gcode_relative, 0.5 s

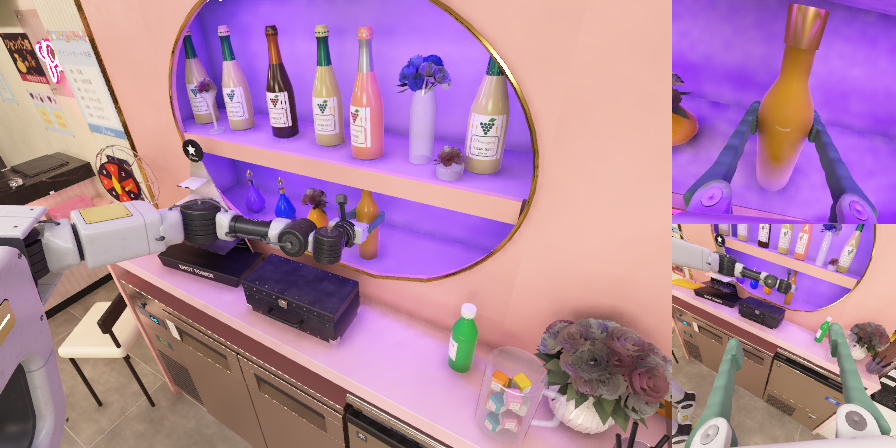R 423 -330 413, 40 89 -21, 87 -31 38, 124. L 839 450 247, 63 75 -22, 77 -64 0, 63. Camera 583 -468 843, 14 83 -55, 98 -21 -7

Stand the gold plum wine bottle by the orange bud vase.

T2 G91 G1 X0.7 Y-0.4 Z-1.8 A-0.1 B-0.2 C0.1 S103.7
